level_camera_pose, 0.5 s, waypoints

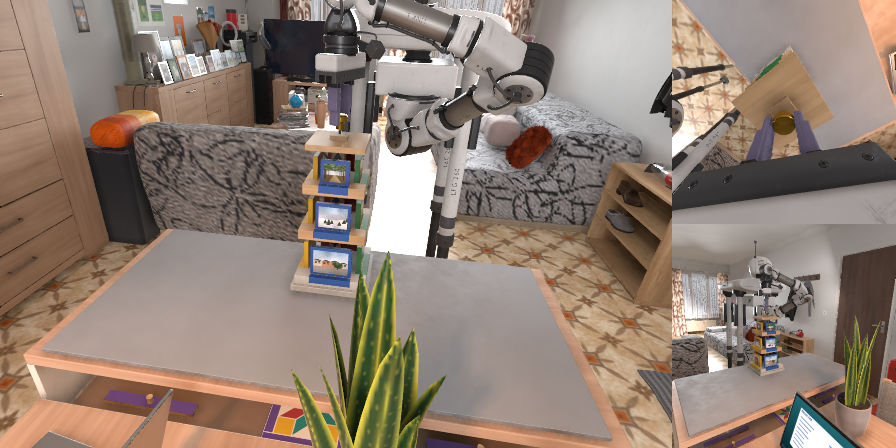R 14 182 822, 1 100 0, -53 1 -85, 28. Base. Camera 568, 1 46 89, 100 -3 0
R503545455501600500447501415028 B500500500

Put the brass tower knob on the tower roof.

R503547455501600500447501415000
